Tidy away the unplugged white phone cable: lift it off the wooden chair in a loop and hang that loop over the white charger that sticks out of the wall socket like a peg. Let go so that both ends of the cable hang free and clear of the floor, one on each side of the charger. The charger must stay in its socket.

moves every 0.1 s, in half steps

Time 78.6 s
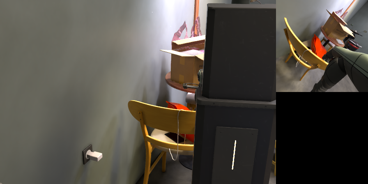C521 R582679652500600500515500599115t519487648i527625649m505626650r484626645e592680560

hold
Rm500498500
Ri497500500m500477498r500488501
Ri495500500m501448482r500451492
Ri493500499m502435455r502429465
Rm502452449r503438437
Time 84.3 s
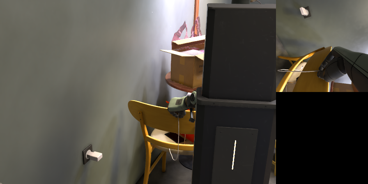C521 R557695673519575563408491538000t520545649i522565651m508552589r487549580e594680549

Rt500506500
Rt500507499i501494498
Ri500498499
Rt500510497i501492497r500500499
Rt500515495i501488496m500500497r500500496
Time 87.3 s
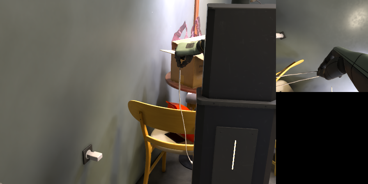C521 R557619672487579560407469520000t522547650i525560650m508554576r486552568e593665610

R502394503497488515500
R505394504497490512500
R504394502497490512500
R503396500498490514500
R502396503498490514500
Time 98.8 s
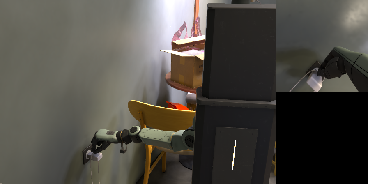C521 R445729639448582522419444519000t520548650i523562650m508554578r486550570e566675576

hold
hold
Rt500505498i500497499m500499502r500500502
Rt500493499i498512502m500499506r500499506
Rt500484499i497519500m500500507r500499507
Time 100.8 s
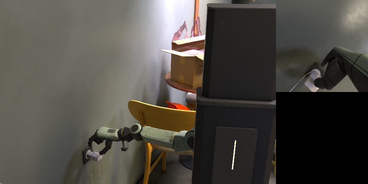C521 R447726639448582522419444519034t519518649i519588650m508553589r487548580e569676574

R523452490t500499500i500504500
R529436488i500507500
R530420487
R533412487
R531414488
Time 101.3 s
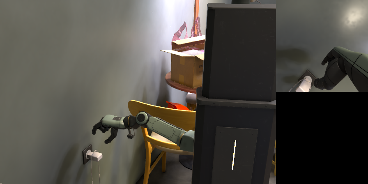C521 R456704635448582523419444519038t519517649i519595650m508553589r487548580e577679568

R527422489
R518442491
R511466494
R506484498
hold
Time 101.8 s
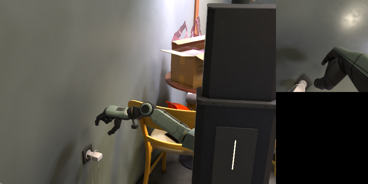C521 R460693633448582522419444519038t519517649i519595650m508553589r487548580e580679566

hold
hold
hold
hold
hold
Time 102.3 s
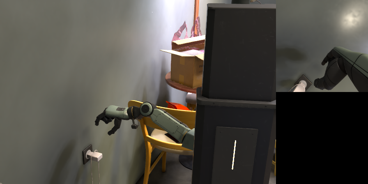C521 R459693633448582522419444519038t519517649i519595650m508553589r487548580e580679566

hold
hold
hold
hold
hold
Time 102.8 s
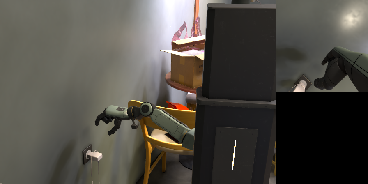C521 R459693633448582522419444519038t519517649i519595650m508553589r487548580e580679566

hold
hold
hold
hold
hold
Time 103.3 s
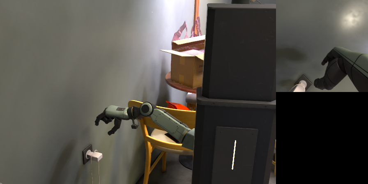C521 R459693633448582522419444519038t519517649i519595650m508553589r487548580e580679566

done
